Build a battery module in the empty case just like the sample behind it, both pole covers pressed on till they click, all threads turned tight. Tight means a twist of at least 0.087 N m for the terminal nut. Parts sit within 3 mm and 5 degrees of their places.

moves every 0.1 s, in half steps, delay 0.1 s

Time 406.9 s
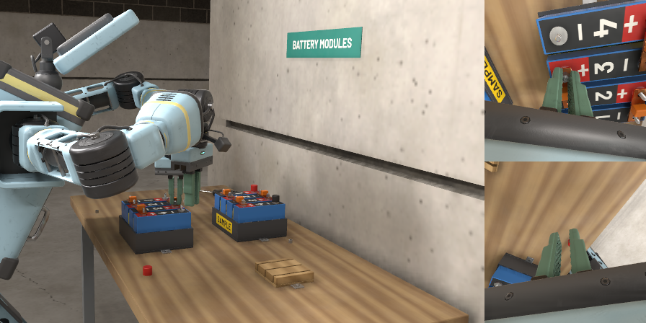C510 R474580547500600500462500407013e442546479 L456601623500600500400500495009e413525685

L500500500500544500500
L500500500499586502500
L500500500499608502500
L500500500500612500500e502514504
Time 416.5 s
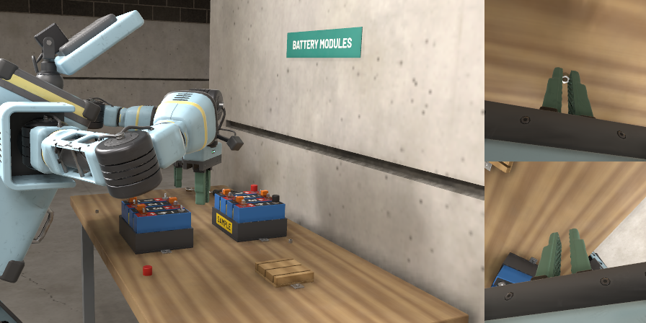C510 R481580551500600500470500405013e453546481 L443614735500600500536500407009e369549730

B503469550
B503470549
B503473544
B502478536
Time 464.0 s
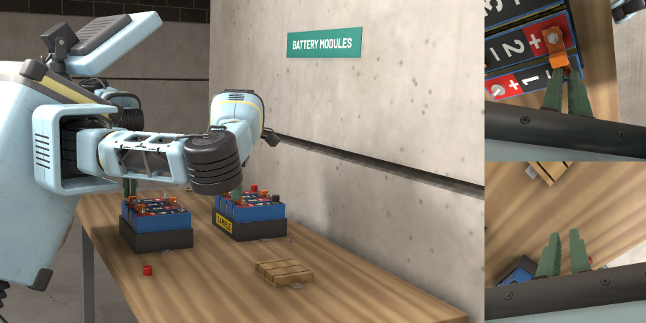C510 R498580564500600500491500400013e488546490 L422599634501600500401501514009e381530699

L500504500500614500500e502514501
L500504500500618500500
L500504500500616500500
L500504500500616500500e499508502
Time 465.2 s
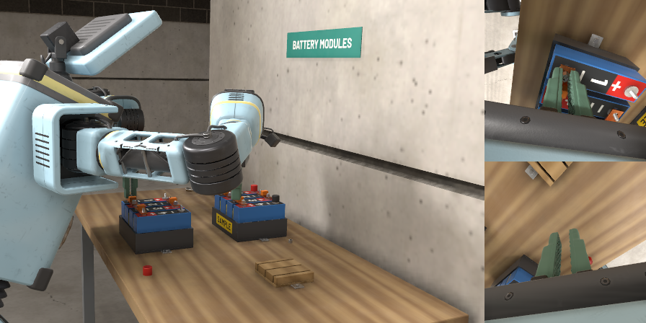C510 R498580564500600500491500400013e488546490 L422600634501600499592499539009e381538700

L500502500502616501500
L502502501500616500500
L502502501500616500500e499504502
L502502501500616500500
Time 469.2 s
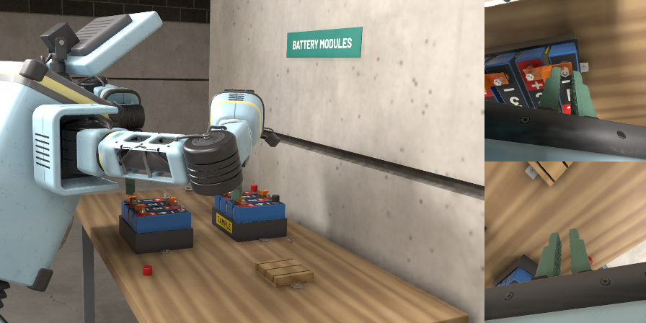C510 R498580564500600500491500400013e488546490 L422597634501600500486500599014e381529699

L500500500498382499500e499484495
L500500500500380500500
L500500500500380500500
L500502500500380500500e497476493
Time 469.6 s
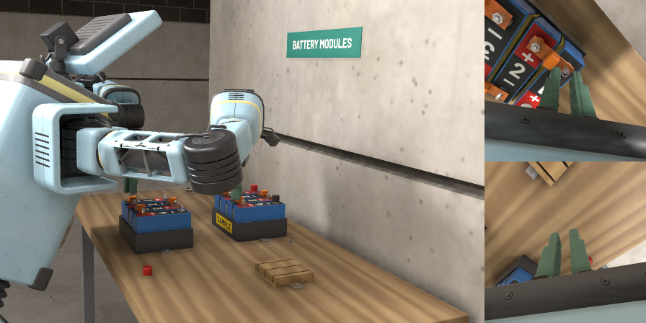C510 R498580564500600500491500400013e488546490 L422597634501600499414501551014e380525698

L500504500500400500500
L500516500500446500500
L501520498500484500500
L500514500
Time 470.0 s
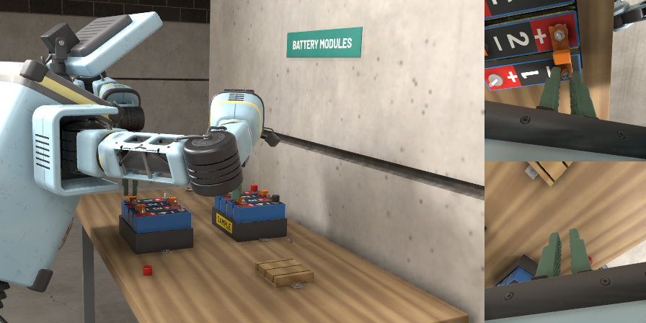C510 R498580564500600500491500400013e488546490 L422599634501600500400501495014e380522697

hold
hold
L500500500500500500486
L500500500
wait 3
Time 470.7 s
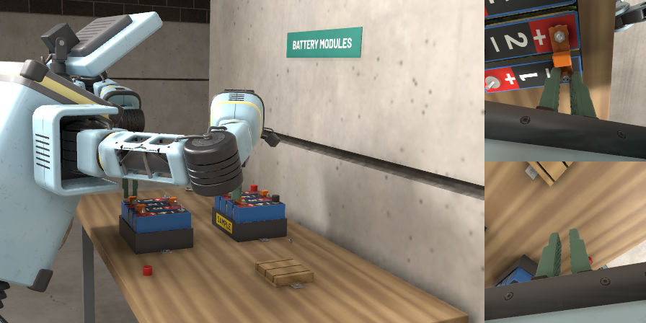C510 R498580564500600500491500400013e488546490 L423600634501600500400501495014e381523696

hold
L500500500500504500500
L500500500500540500500
L500500500500588500500
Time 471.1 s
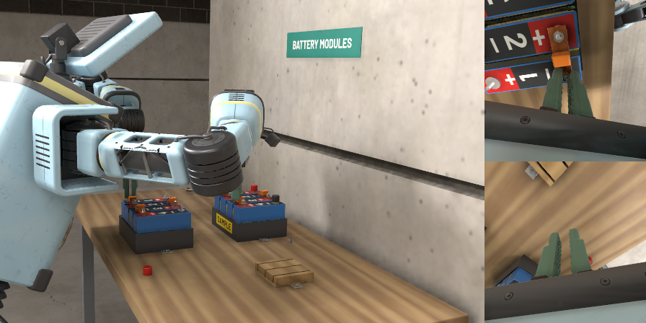C510 R498580564500600500491500400013e488546490 L422600634501600500400501500009e381523696

L500500500500612500500e499512506
L500500500500616500500
L500500500500620500500
L500500500500618500500e501512503
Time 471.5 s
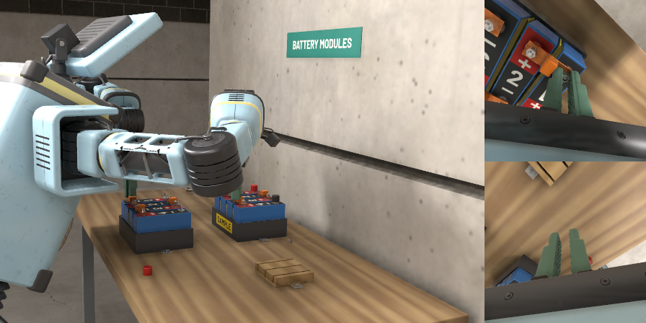C510 R498580564500600500491500400013e488547490 L422600634501600499433501574009e381526698

L500500500500592500500
L500500500500560500500
L500500500500542500500
L500500500500538500500
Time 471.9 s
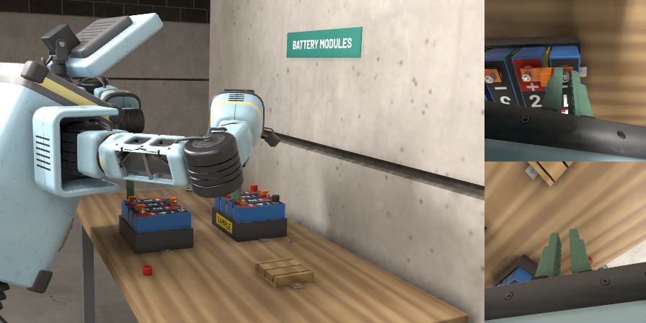C510 R498580564500600500491500400013e488547491 L422600634501600499487501599009e381529698

L500500500500538500500
L500500500500540500500
L500500500500562500500e502504501
L500500500500594500500
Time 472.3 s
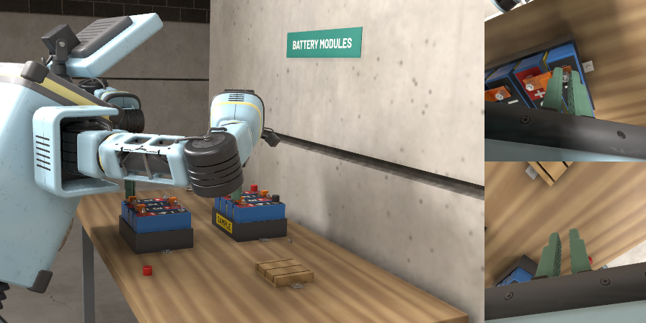C510 R498580564500600500491500400013e488547491 L422600634501600499519501598009e381531699

L500500500500612500500
L500500500500618500500e503512499
L500500500500620500500
L500500500502620501500e502506501
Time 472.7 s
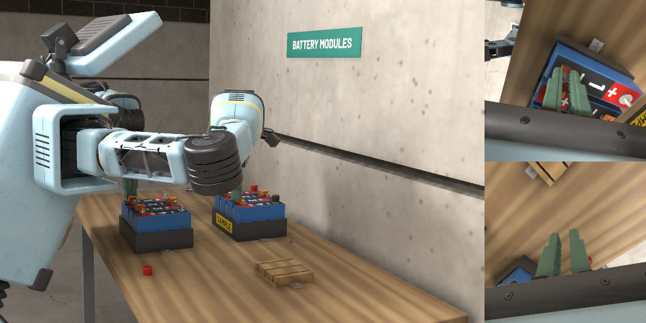C510 R498580564500600500491500400013e488546490 L422600634501600499586500551009e381533699

L500500500502618501500
L500500500500618500500
L500500500500618500500e499508502
L500500500500618500500
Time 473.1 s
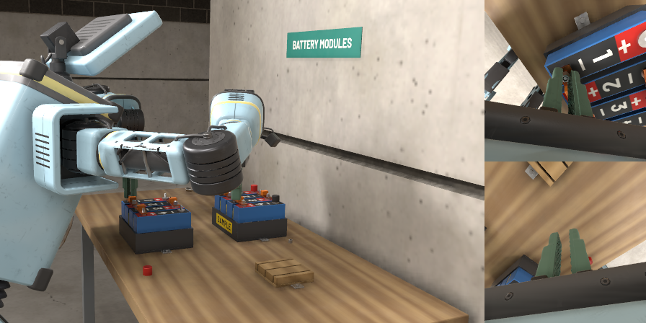C510 R498580564500600500491500400013e488546490 L422600634501600499594499465009e381535700

L500500500502618501500
L500500500502614501500
L500500500502614501500e502504501
L500500500499612502500
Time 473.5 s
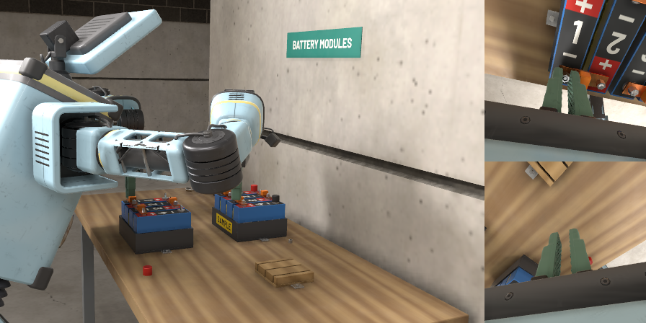C510 R498580564500600500491500400013e488545490 L422600634501600500533499406009e382537700

L500500500500614500500
L500500500500614500500e500504500
L500500500502592501500
L500500500502548501500
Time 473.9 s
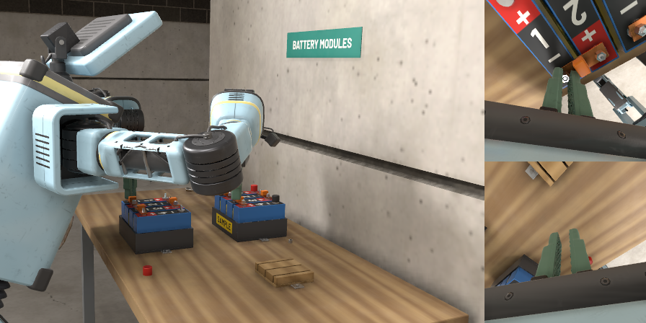C510 R498580564500600500491500400013e488546490 L422600634501600499453500412009e381539700

hold
hold
L500500500500500500510
L500500500500500500505
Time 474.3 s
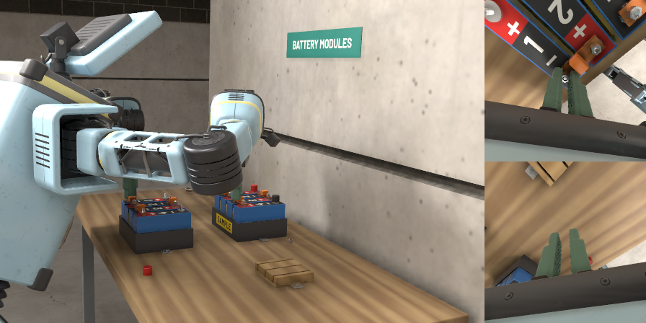C510 R498580564500600500491500400013e488546490 L422600634501600500442500419009e382539700

hold
hold
L500498500
L500488500
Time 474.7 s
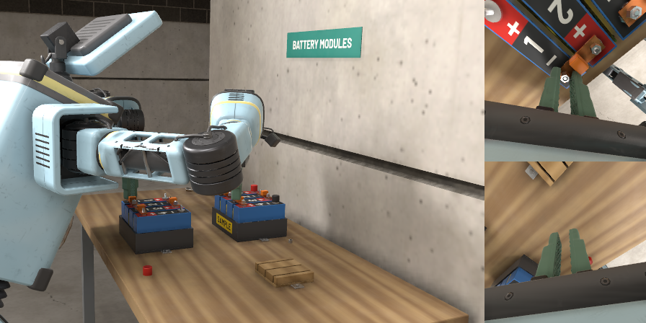C510 R498580564500600500491500400013e488546490 L422600634501600499442500419014e382539700

L500478500500494500500
L499482502500456500500
L499492502500414500500e499486497
L500498500500390500500e499482497
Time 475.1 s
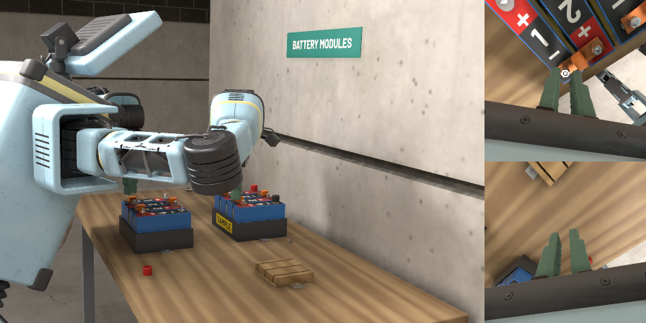C510 R498580564500600500491500400013e488546490 L422597634501600500462500408014e381537700

L500500500500382500500
L500500500500382500500
L500502500500382500500
L500500500501382498500e499484497
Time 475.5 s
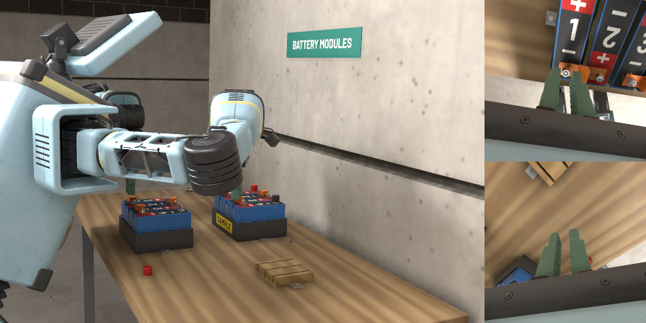C510 R498580564500600500491500400013e488546490 L422597634500600500546500411014e381534700

L500500500501380498500
L501500498498380499500
L500500500498380499500e495482497
L500500500500382500500
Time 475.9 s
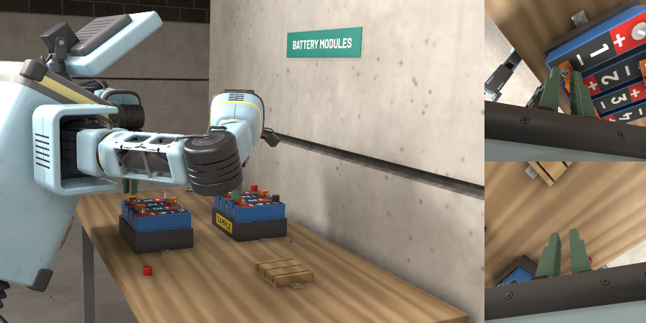C510 R498580564500600500491500400013e488546490 L423597634501600499598499481014e381532699

L498500499500382500500
L500500500500380500500
L500500500500380500500e498480496
L500500500500382500500
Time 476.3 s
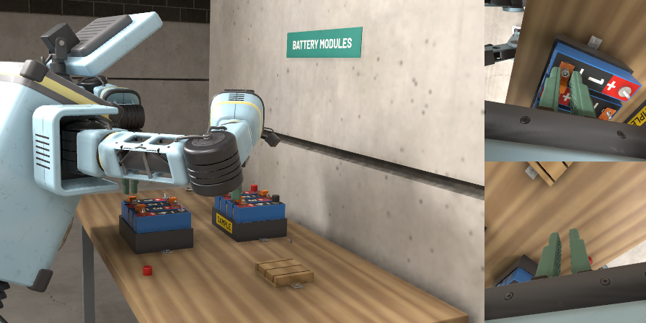C510 R498580564500600500491500400013e488546490 L422597634500600499576500565014e381528699

L500500500501382498500
L500500500500382500500e498484496
L500498500498382499500
L501500498500380500500e497474493
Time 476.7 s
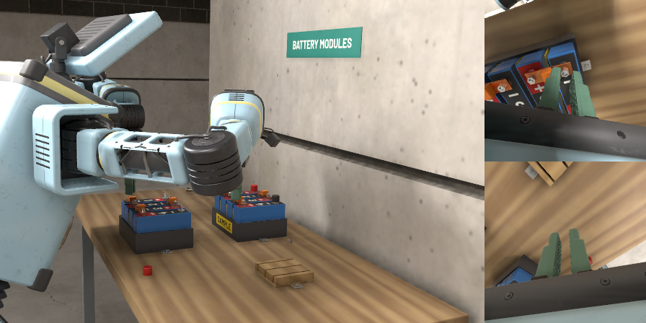C510 R498580564500600500491500400013e488546490 L422597634500600499497501600014e380524697

L500500500500380500500
L501500498500382500500
L500500500500382500500
L500500500500382500500e497472489
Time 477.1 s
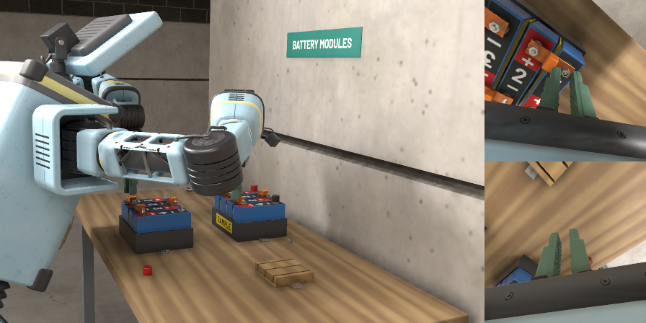C510 R498580564500600500491500400013e488546490 L422597634501600499420501560014e380519696

L500500500500384500500
L500510500500420500500
L500522500500468500500
L500520500
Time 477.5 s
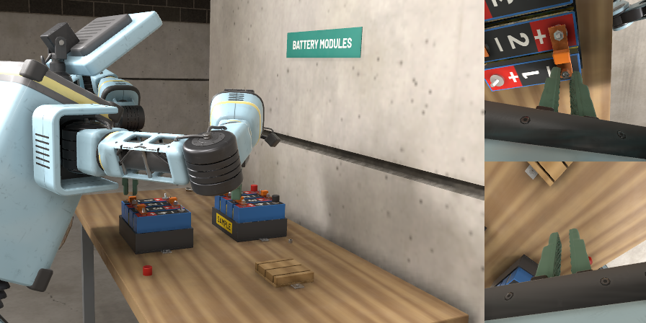C510 R498580564500600500491500400013e488546490 L423598634501600499400501496014e380515694

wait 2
L500500500
hold
L500500500500500500486
hold
